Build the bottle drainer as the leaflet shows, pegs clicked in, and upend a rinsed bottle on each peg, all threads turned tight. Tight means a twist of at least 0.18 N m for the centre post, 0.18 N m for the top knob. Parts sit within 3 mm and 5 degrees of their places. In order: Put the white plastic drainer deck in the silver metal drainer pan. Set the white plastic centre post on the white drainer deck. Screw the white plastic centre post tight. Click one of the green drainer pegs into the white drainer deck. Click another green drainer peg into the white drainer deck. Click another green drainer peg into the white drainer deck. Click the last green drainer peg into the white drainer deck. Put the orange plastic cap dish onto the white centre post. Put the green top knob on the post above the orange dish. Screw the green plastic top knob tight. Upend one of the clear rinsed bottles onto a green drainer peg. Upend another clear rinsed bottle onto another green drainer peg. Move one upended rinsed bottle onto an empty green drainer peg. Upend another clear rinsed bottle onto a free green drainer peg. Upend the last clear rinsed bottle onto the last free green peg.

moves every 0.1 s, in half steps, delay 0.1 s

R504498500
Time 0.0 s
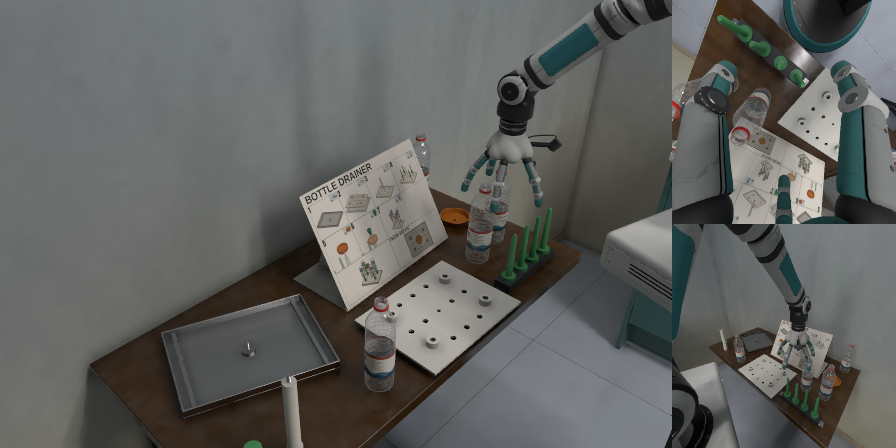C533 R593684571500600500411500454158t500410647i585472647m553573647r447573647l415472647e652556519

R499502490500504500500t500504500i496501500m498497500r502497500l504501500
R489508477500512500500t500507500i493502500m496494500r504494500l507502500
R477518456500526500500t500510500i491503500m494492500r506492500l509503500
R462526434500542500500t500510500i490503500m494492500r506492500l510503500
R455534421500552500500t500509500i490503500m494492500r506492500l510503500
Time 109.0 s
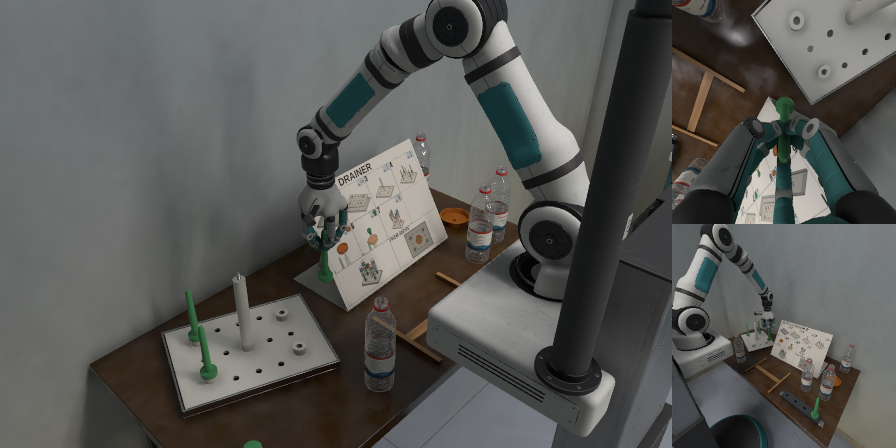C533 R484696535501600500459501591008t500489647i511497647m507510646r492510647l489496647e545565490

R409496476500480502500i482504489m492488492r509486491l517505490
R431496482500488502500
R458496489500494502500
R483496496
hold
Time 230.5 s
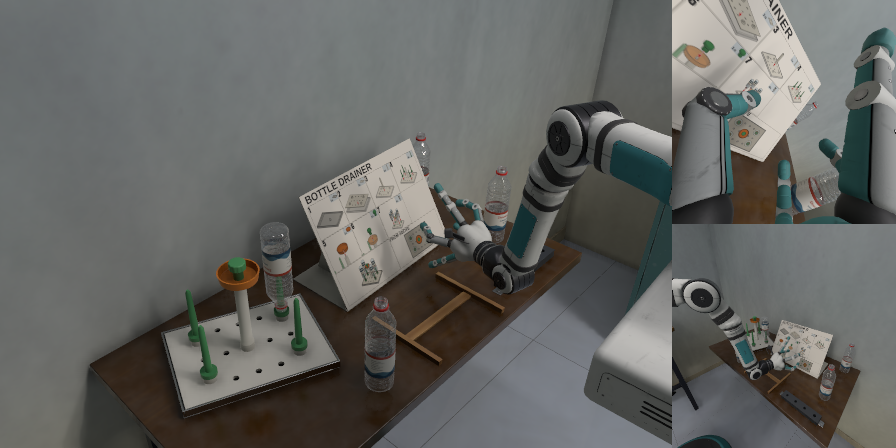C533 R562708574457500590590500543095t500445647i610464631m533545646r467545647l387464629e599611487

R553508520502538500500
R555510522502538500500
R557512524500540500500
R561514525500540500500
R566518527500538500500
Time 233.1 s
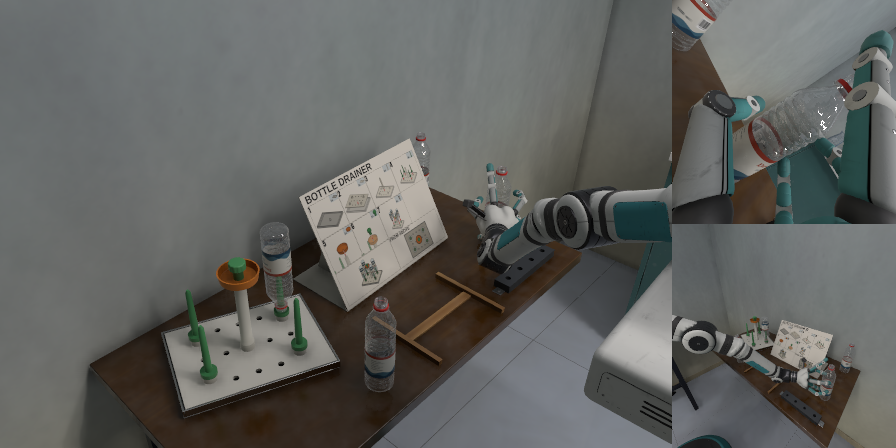C533 R603717610524500597597500476083t500452647i610465632m530541647r470540647l389464630e606647478

Rt500502500i502499498m499499500r501499500l499500500
R502498498t500505500m497496500r503496500
hold
Rt500505500m497496500r503496500
Rt500505500m497496500r503496500
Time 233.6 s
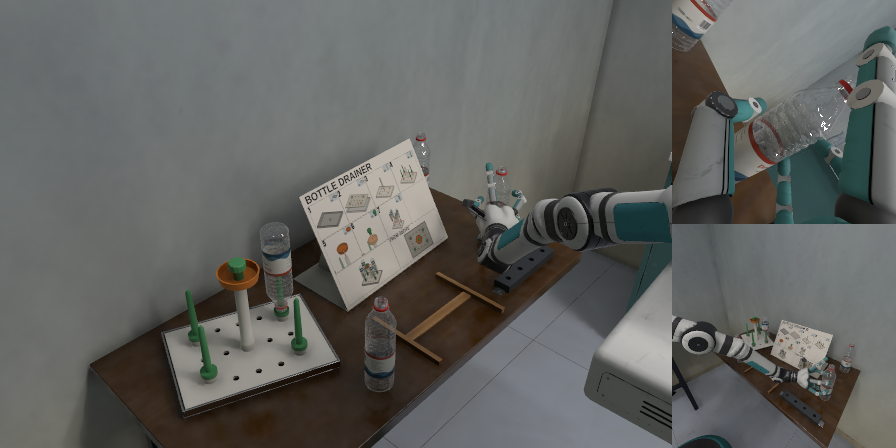C533 R603718610524500597597500476076t500455647i611464631m527538647r473537647l387464629e606647478

Rt500505500m497496500r503496500
Rt500505500m497496500r503496500
Rt500505500m497496500r503496500
Rt500500499m499499500r503496500
Rt500503499m499498499r501498499l502500501
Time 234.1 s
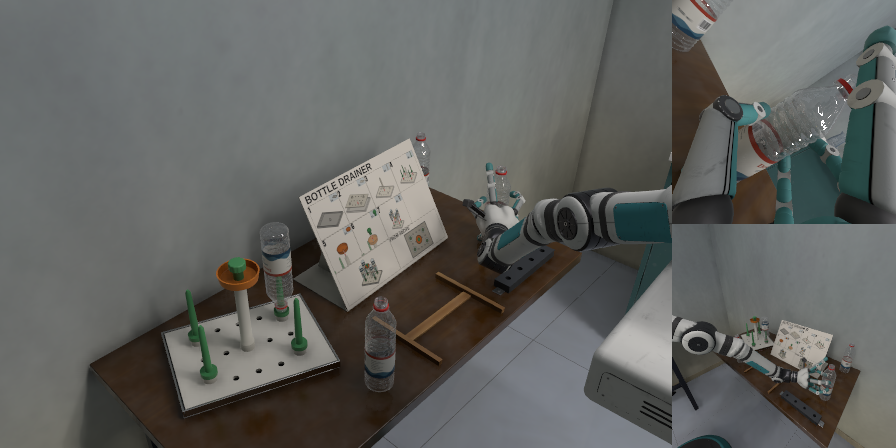C533 R603717610524500597597500476064t500461647i611464631m524533647r476533647l387464629e606647478

Ri499500501l503501503
Rt500504499i498501502l505501504
Rl505502505
Ri498501502m499498500r501498500l504501503
hold
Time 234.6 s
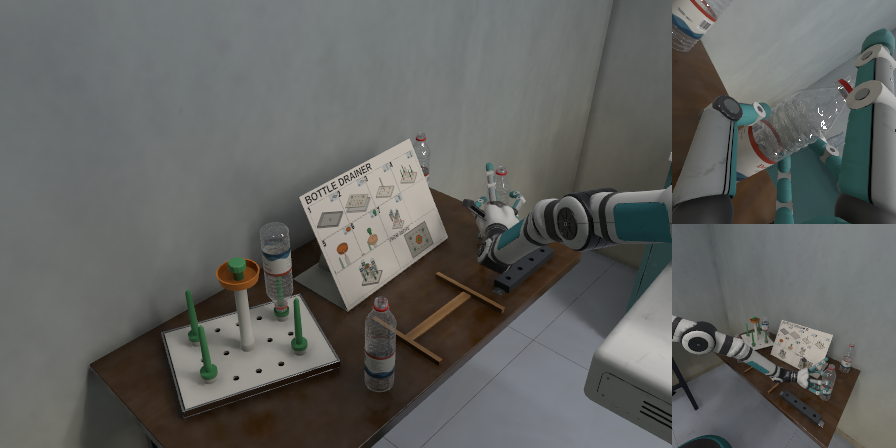C533 R603717610524500597597500476063t500461646i610464632m523533646r477532646l392465633e606647478

Rl500500499
hold
R500496496
R499496494
hold
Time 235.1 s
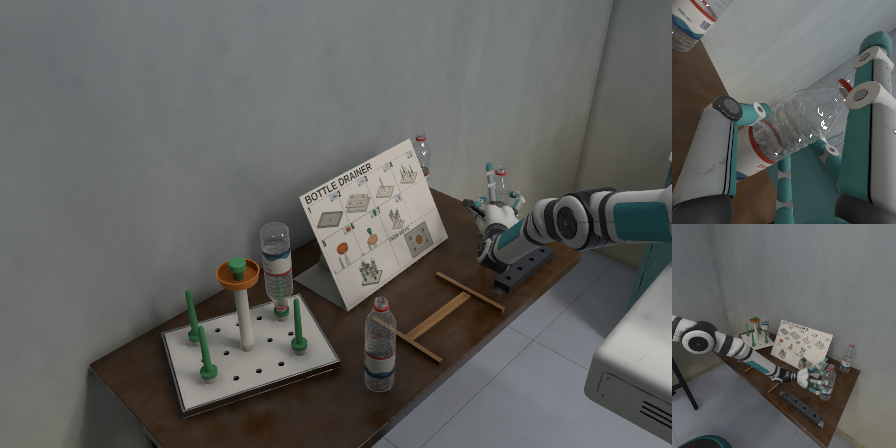C533 R603717610524500597597500476062t500462646i609465633m523532647r477532647l396466637e606647478

hold
hold
R502480498
R500462498500498498500
R493444493497494490500
R484438486496488480500
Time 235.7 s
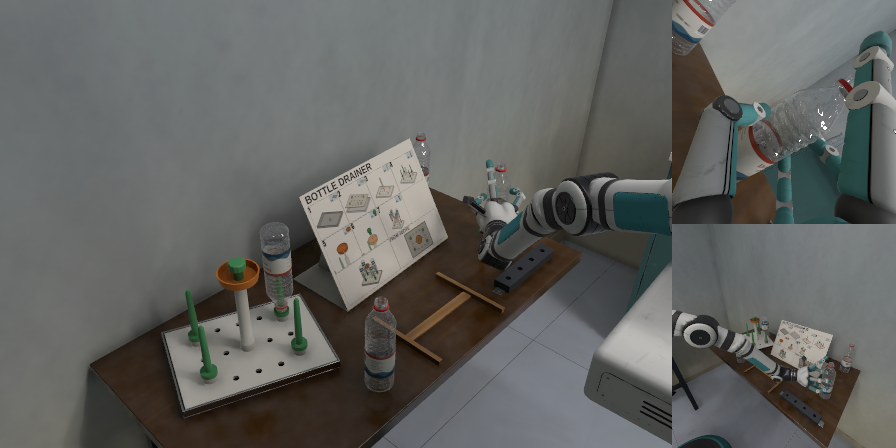C533 R603714610523499597597499477062t500462646i609465633m523532647r477532647l396466637e605639482

R465434474495484472500
R445440458494480464500
R428446450496478462500
R421456445498478466500r500497499
R417464443500480468500
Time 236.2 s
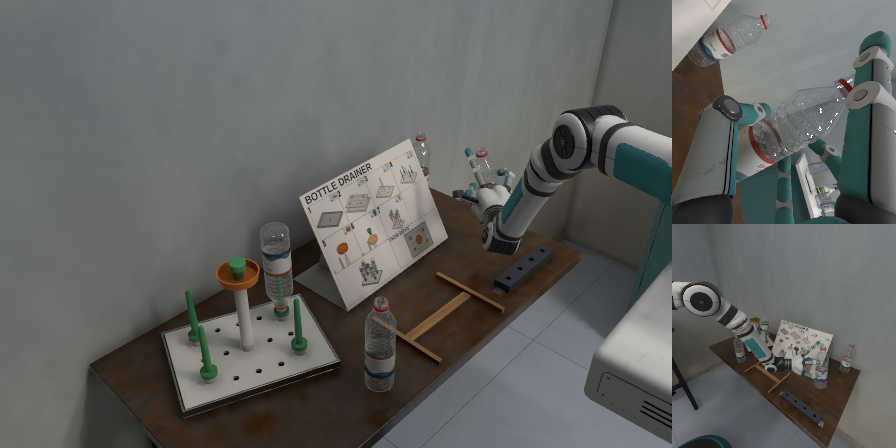C533 R591698602507500600596472493062t500462646i609465633m523532647r477532647l396466637e601611488

R417468443502482468500
R419472443502482468500
R419474441502482470500
R418476439503482471500
R418476439505482471500
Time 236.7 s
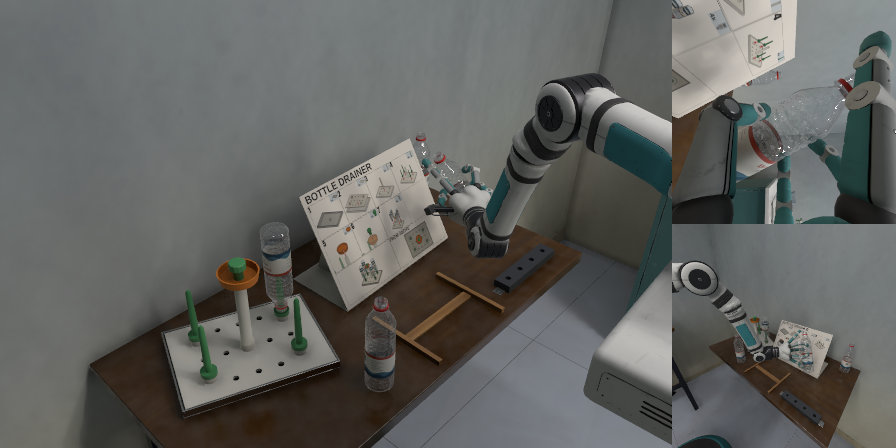C533 R567690586490500599583444509062t500462646i609465633m523532647r477532647l396466637e591597484

R418476439507480471500
R420478439507480471500
R424480438509482471500
R424478438511482471500
R422478437511482471500
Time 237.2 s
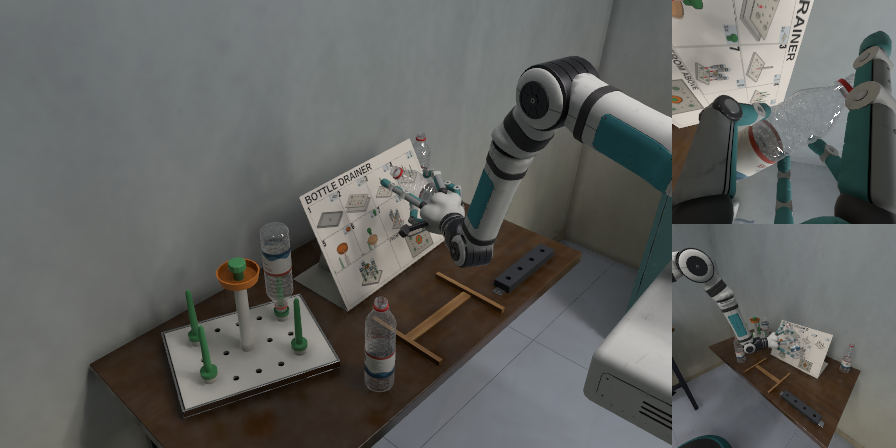C533 R545684569472500596561423518062t500462646i609465633m523532647r477532647l396466637e580589478

R424476436511482471500
R426476434513482470500
R428476434515480470500
R428478434514480468500
R428478434516480468500
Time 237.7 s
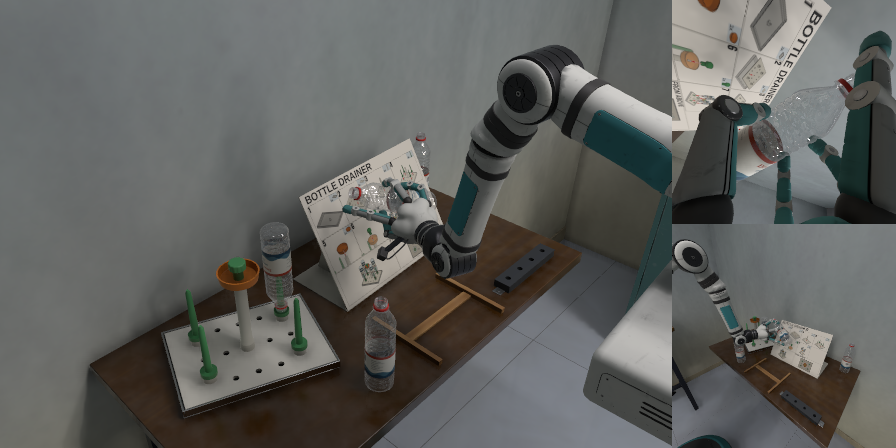C533 R523678551456500590533407516062t500462646i609465633m523532647r477532646l396466637e571582469

R428478432519480470500
R430478432521480469500
R430476432523480469500
R432478431525480469500
R432480431525482469500
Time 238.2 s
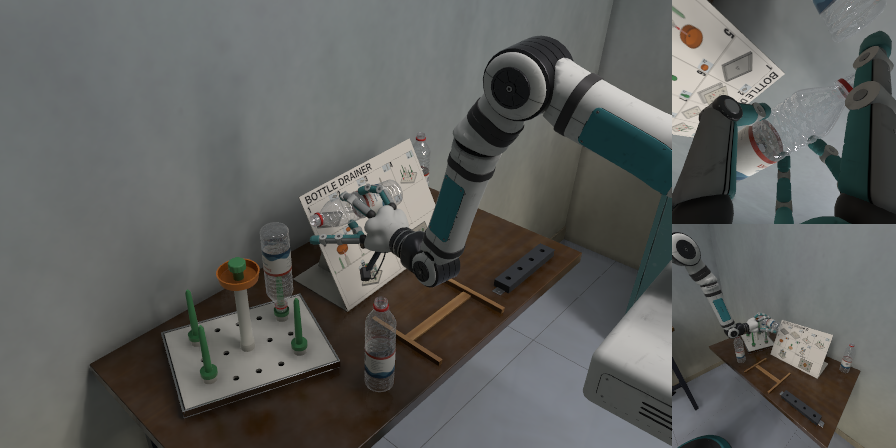C533 R502673532440500580501400501062t500462646i609465633m523532647r477532646l396466637e563576460

R430480432527482469500
R429480430531480468500
R430482432533480468500
R430486434534482468500
R428488434536482468500
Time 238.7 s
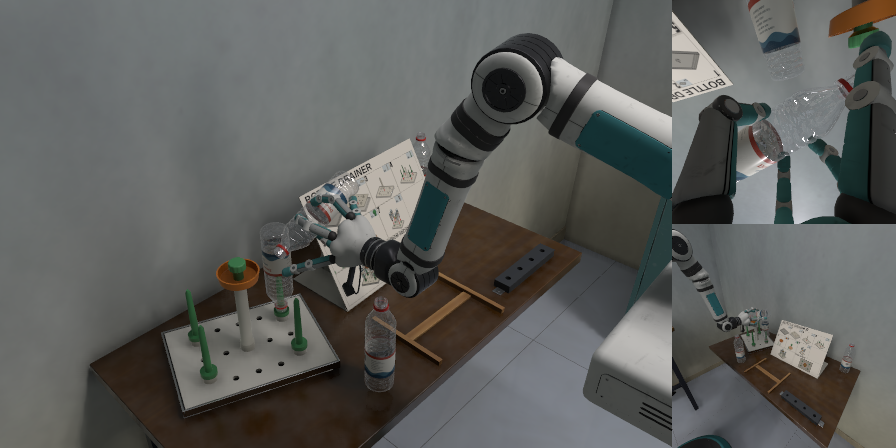C533 R481668512427500568473408471062t500462646i609465633m523532647r477532646l396466637e557573449

R424492434538486467500
R422496437540494467500
R420502439544498467500
R419506443546500464500
R417514447546500462500
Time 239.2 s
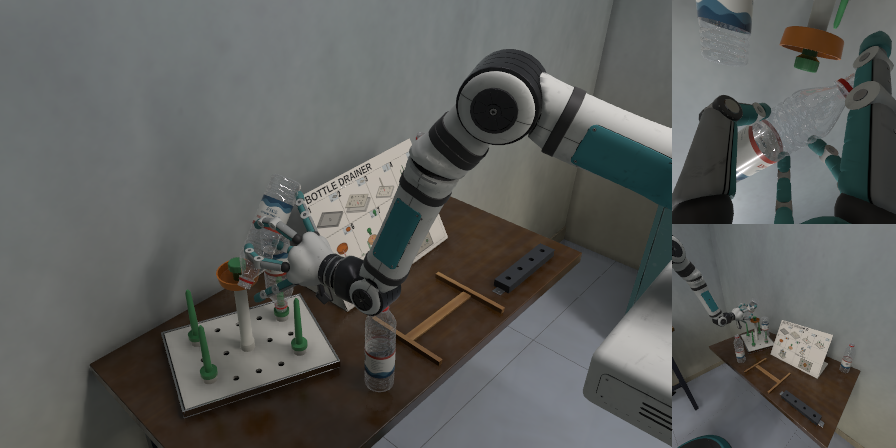C533 R458667494421500561452438438062t500462646i609465633m523532647r477532646l396466637e549575437

R416520451546500464500
R416524455544500467500
R419526459540500467500
R436522469529498474500
R459516481518498484500
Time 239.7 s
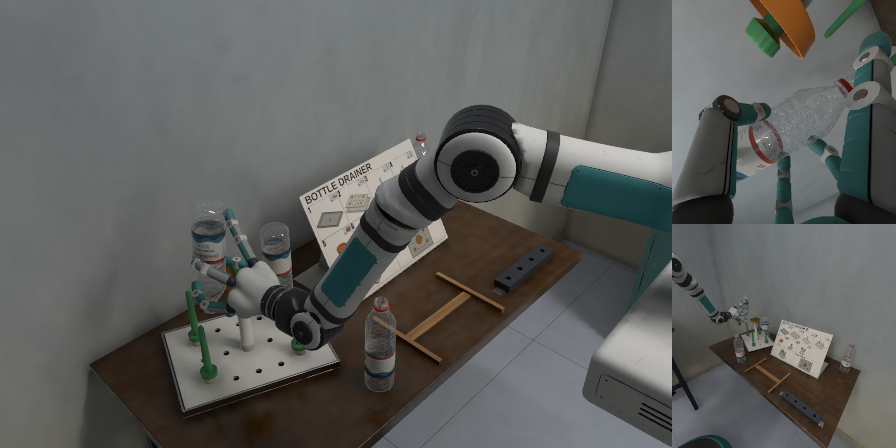C533 R434674481421500562439488422062t500462646i609465633m523532647r477532646l396466637e541590426

R481506492509500493500
R496500498
hold
hold
hold
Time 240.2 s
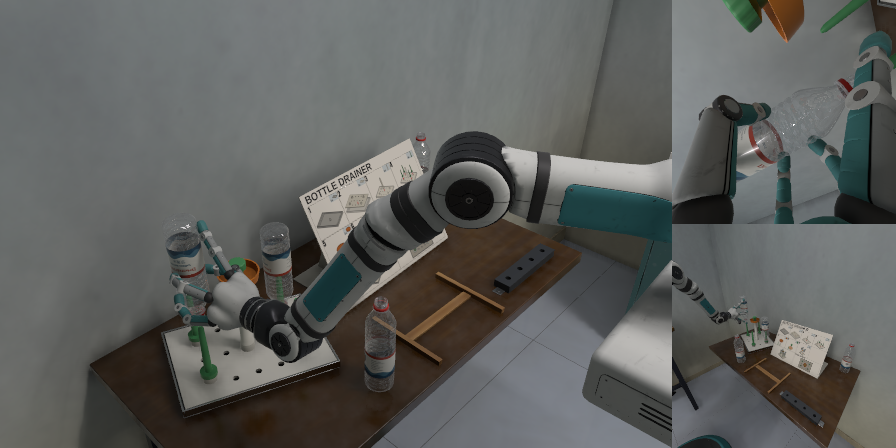C533 R428676478421500561439500421062t500462646i609465633m523532647r477532646l396466637e539596424

hold
hold
R506496503
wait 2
R504500502
R504508502500500502500
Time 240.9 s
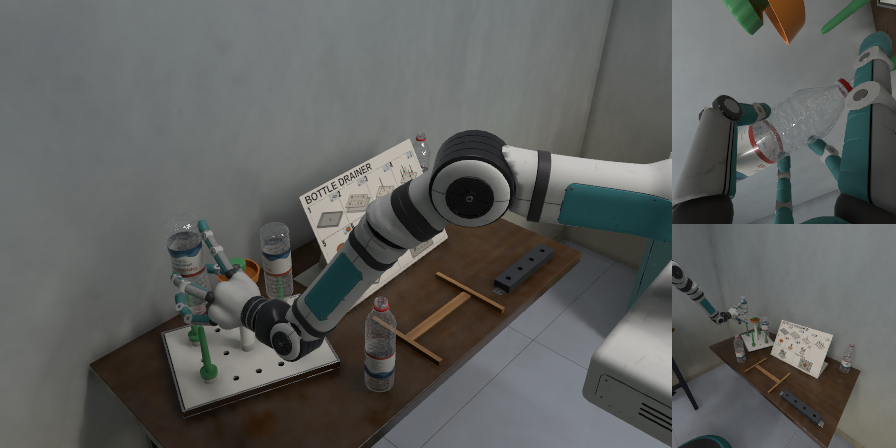C533 R428676479421500561439500421062t500462646i609465633m523532647r477532646l396466637e540596425

R506516501500500504500
R506522501500500504500
R504522502
R504524502500500502500
R504524500
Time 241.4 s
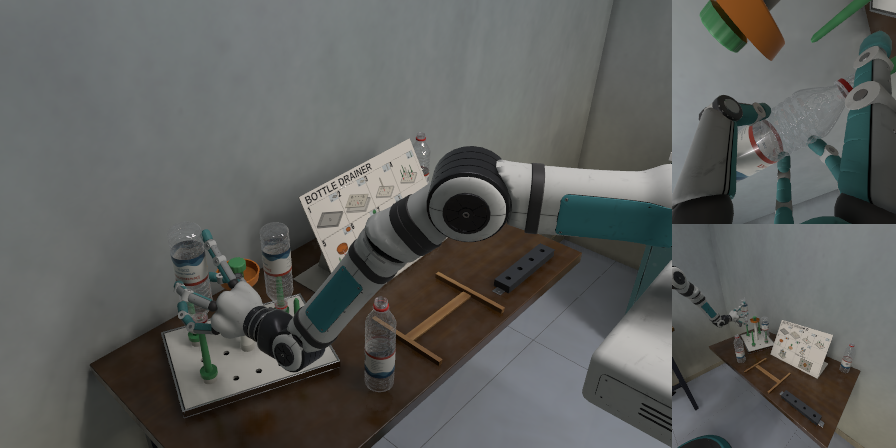C533 R428682479421498561439499421062t500462646i609465633m523532647r477532646l396466637e539601425

R504526500
R504524500
R504512500
R504502500
hold
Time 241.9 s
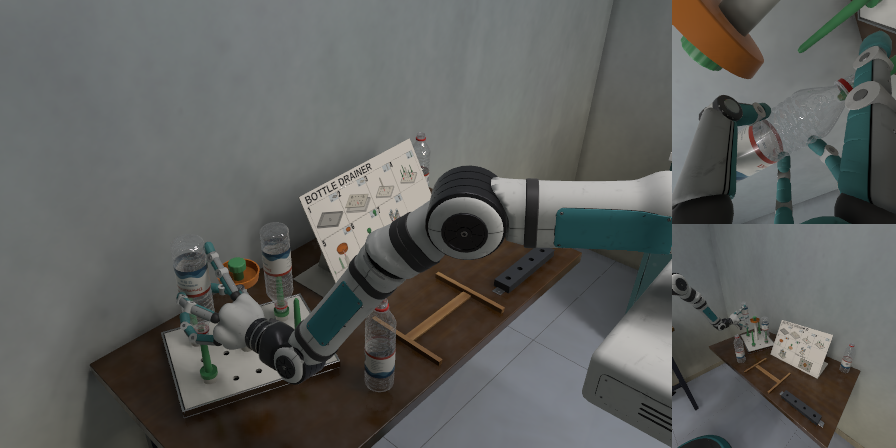C533 R429688479421498561439498421062t500462646i609465633m523532647r477532646l396466637e539608425

hold
R502508502
R502522502
R504542500
R504554500m500498500
R504562500
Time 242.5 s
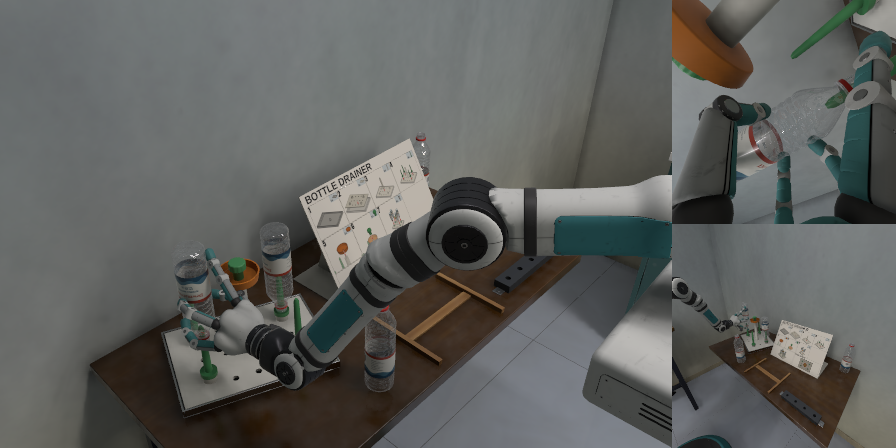C533 R428693479421498561439498421062t500462646i609465633m523532647r477532646l396466637e540615425

R504560500
R506552499
R506540499
R504528500
R504520500t500502500r500499500
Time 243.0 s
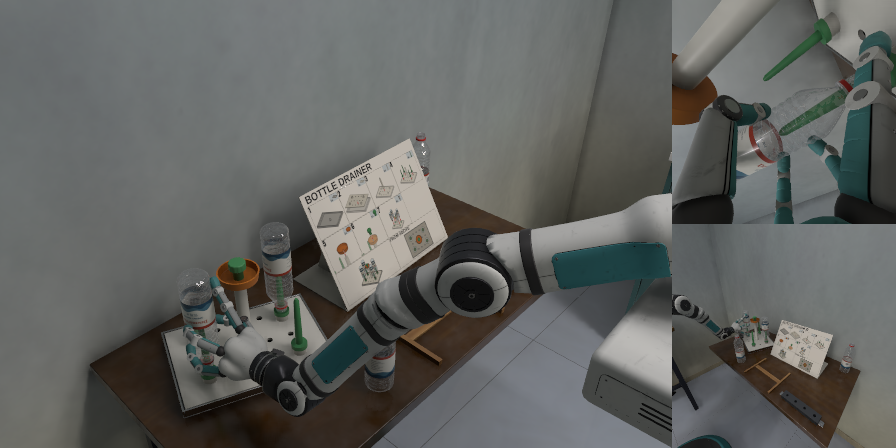C533 R429709479421498561439498421062t500462646i609465633m523532647r477532646l396466637e544634424

R504508500t500501500m500499500l499500499
Rt500499500m500501500r500501500l499500500
Rr499501500
Rt500499500m501501500
Rt500498500m501501500r499501500
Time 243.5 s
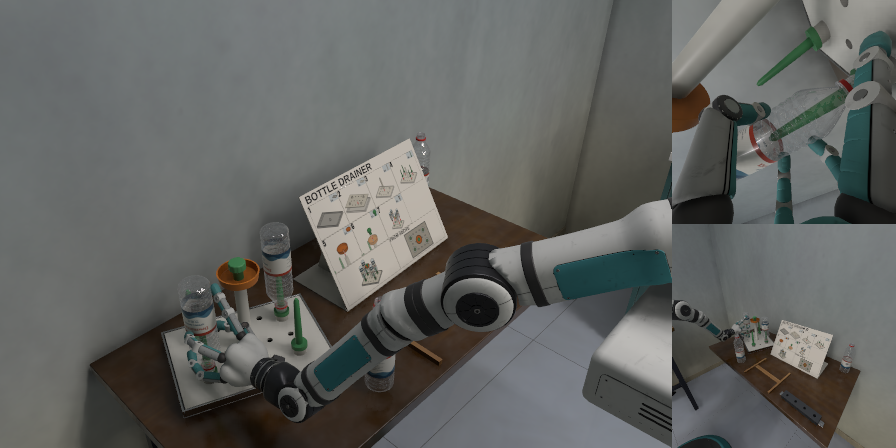C533 R429712479421498561439498421064t500461646i609465633m523533647r477533647l397466637e546639423

Rt500497500m502502500r498502500l501500501
Rt500493500i501500499m504505500r496505500l497499498
Rt500492500i503499498m505506500r496506500l495498496
Ri503499497l494498495
Ri504499496
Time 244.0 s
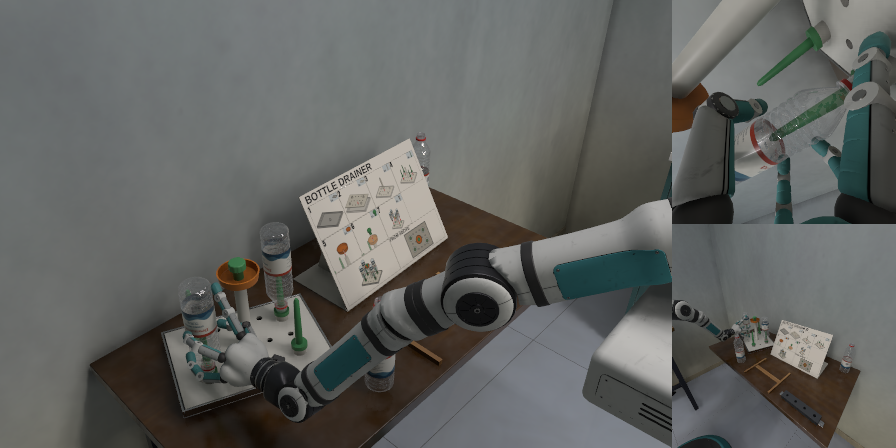C533 R429712479421498561439498421075t500454646i609465633m527537647r473537647l394465635e546639423

Ri503499497l496499496
Rl497499497
hold
Rl496499496
hold
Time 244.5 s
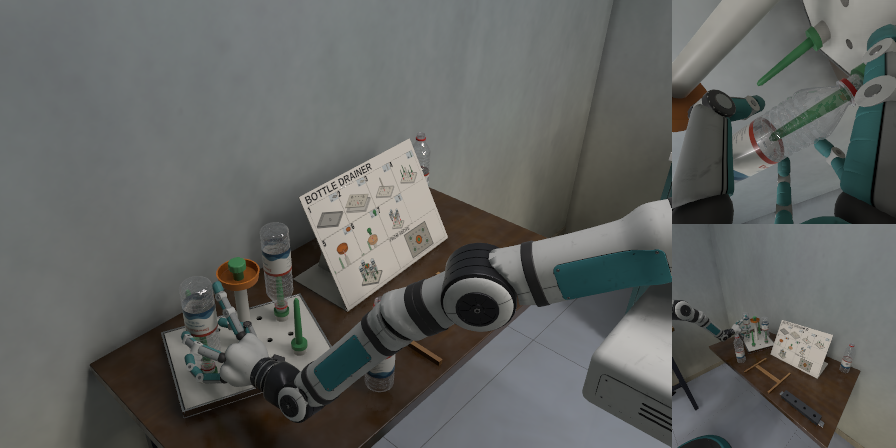C533 R429712479421498561439498421081t500451646i612464629m529540647r472539647l390464632e546639423

hold
hold
hold
Rl497499497
hold
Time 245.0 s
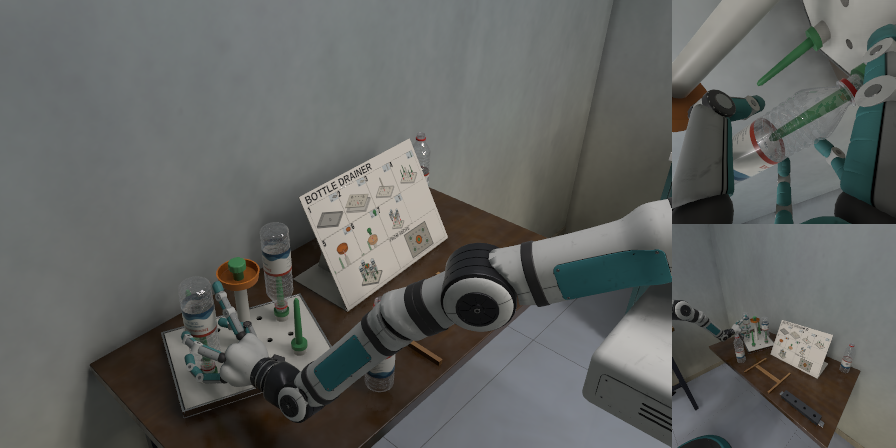C533 R429712479421498561439498421081t500451646i612464629m529540647r472539647l390464632e546639423

Rl496499496
Rl497499497
Rl497499497
hold
hold
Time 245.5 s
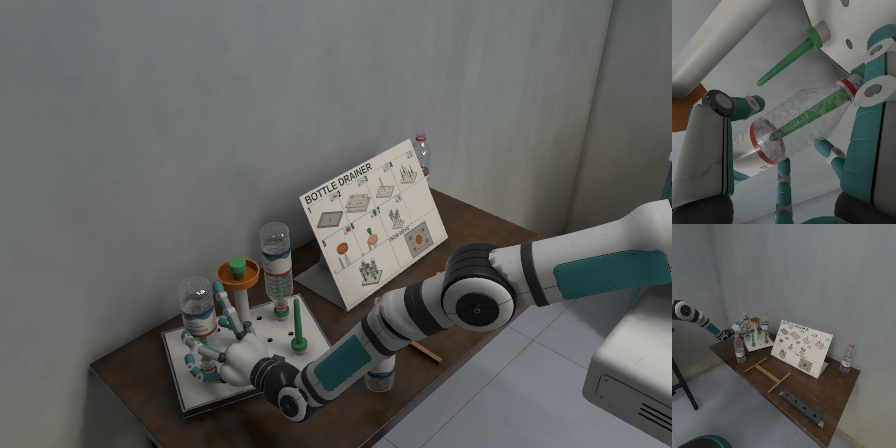C533 R429712479421498561439498421081t500451646i612464629m529540647r472539647l389464631e546639423

R515494492t500498500m501501500r498502500
R526490483
R537484472
R544484467
R546480466
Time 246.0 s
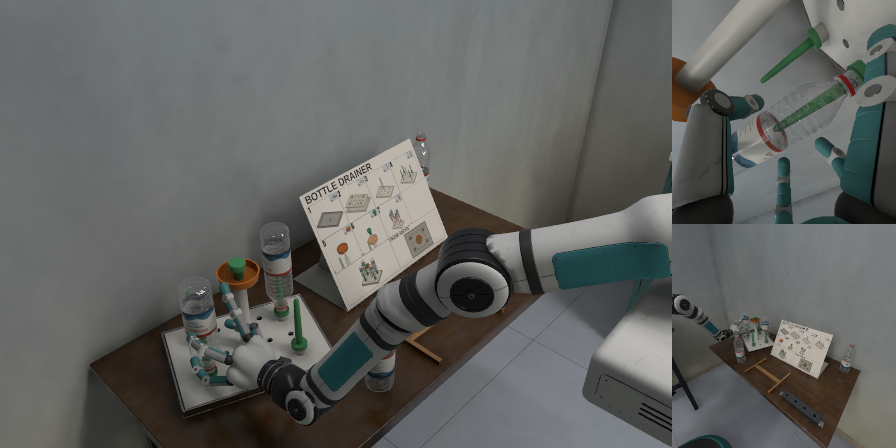C533 R433711475421498561439499421085t500450646i612464629m530541647r470541647l388464630e543630423

R543476469
R528470481
R511470493
R502480500
hold
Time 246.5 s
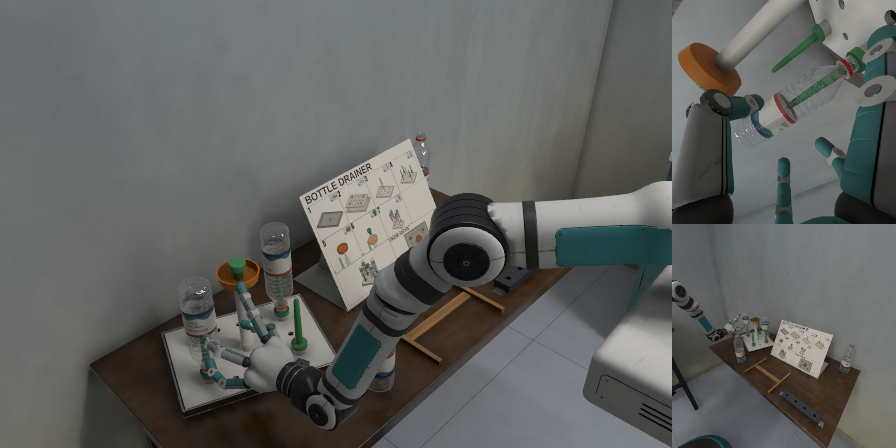C533 R442705469421498561439498421085t500450646i613464629m530541647r470541647l388464630e539616421

hold
R504496500
R504496500
Rt500499500
Rt500494502i497501503m504505501r497505501l502500501
Rt500482504i488504510m511515503r489515503l510503508
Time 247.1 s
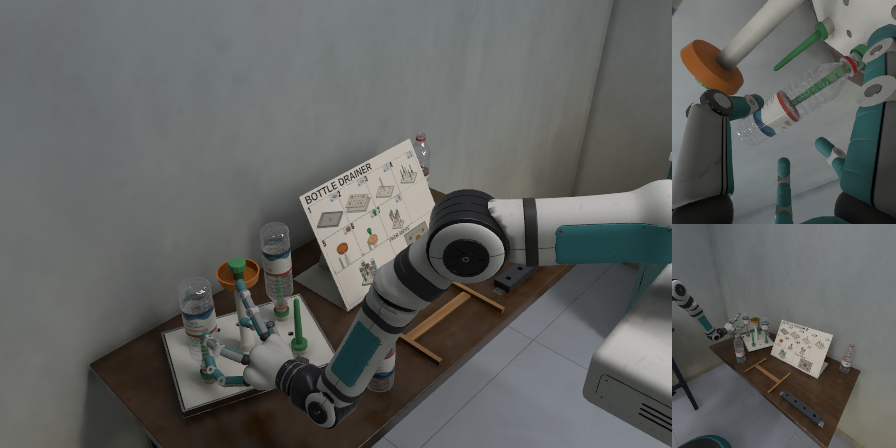C533 R441704469421498561439498421085t500449646i613464629m530541647r470541647l388464630e539615421

Rt500471502i479507514m518525501r482525501l520506513
Rt500468498i477507514m519526498r481526499l521507512
Rt500479497i483505509m513519497r487518497
Rt500488497
Rt500496499
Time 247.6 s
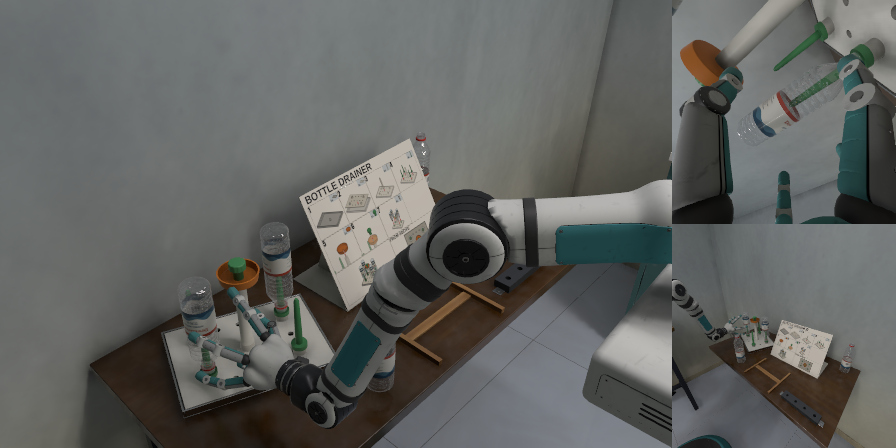C533 R441704469421498561439498421156t500414648i590471645m550569648r449570648l413472647e539615421

hold
R502496502t500506500i497501500m499498500r501499500l502501500
R501484506t500511500i494502500m497495500r503496500l505502500
R499468506500500502500t500512500i492503500m495493500r505493500l508503500
R495454495t500509500i491503500m494492500r506492500l509503500
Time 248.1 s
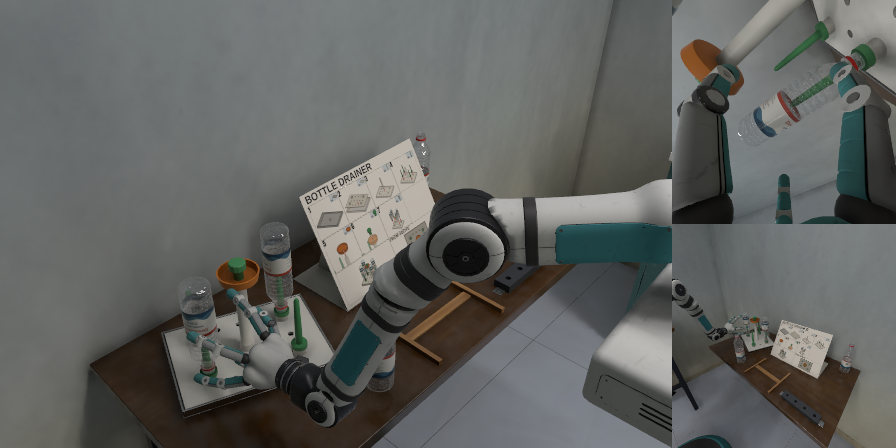C533 R441703470421498561439498421156t500416647i583473647m551571647r449570647l417473647e539614421

R495446476500498500500t500506500i490503500m494492500r506492500l510503500
R504452449499492494500t500505500i490503500m494492500r506492500l510503500
R512466432497490490500t500504500i490503500m494492500r506492500l510503500
R515484438495490489500t500505500i489503500m494492500r506491500l510503500
R515504454494490483500t500505500i489504500m494492500r506491500l510503500
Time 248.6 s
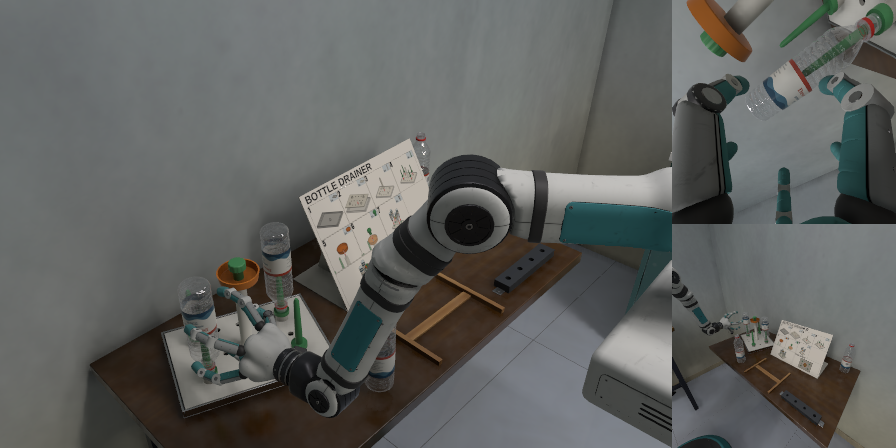C533 R441692460418502557443500418128t500427647i568478647m542558647r458558647l432478647e538599417

R521530459486486469500t500506500i489504500m494492500r506491500l510503500
R532552462477484456500t500507500i489504500m494491500r507491500l510503500
R550558482472486447500t500508500i489504500m494491500r507491500l511504500
R565556508469488441500t500508500i495501500m494492500r503496500l509503500
R574538532467492439500t500509500i495501500m497496500r503496500l504502500
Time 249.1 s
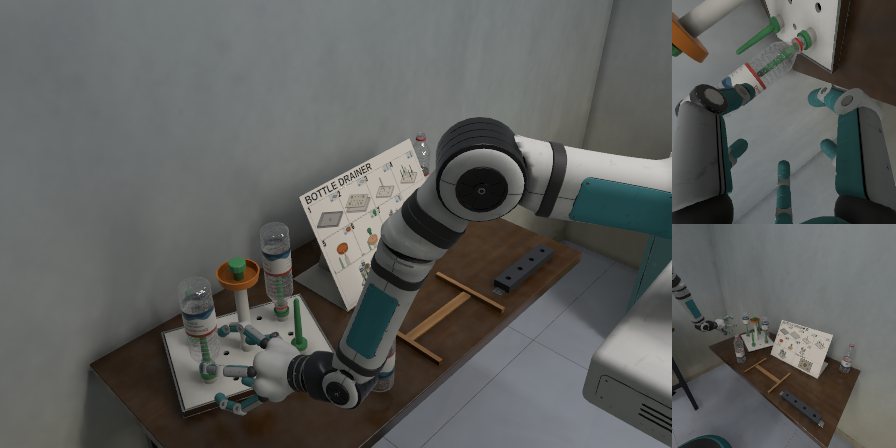C533 R448702449418537544454503412101t500437647i552483647m533546647r467545647l446482647e539585416

R578516547467494439500t500508500m498497500l503501500
R577488555467496443500t500504500i498501500
R573464556470496447500t500505500
R566442551474494453500t500503499i496502499m497496499r503496499l505501499
R559426543477494458500t500501500i499500500m499499500r501499500l501500500
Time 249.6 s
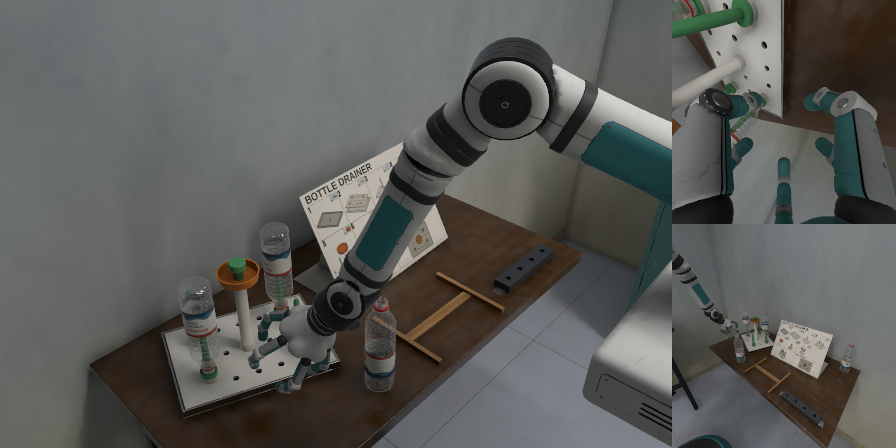C533 R469706460450584522459499409087t500447647i548484647m530541647r470541647l452485647e550566429

R555416538481494462500t500501500
R552412532488494465500t500501500i502499500m501501500r499501500
R553412524490494469500l499500500
R555414520491496471500i501500500
R556420518493498473500
